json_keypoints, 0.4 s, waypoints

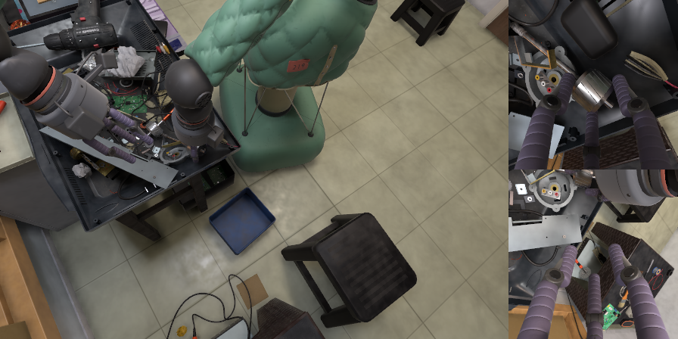R 441 -480 778, 16 47 -87, -6 88 47, 39. L 393 -372 635, -4 -3 -100, -27 96 -2, 47. Camera 702 -365 1251, -34 18 -92, 22 97 10
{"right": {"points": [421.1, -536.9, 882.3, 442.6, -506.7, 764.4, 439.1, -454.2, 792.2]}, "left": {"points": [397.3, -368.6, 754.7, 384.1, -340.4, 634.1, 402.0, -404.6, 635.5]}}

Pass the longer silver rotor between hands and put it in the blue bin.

{"right": {"points": [421.2, -537.1, 882.1, 442.7, -506.8, 764.1, 439.2, -454.4, 792.0]}, "left": {"points": [403.3, -363.9, 779.2, 402.7, -328.9, 660.8, 418.1, -384.1, 658.3]}}
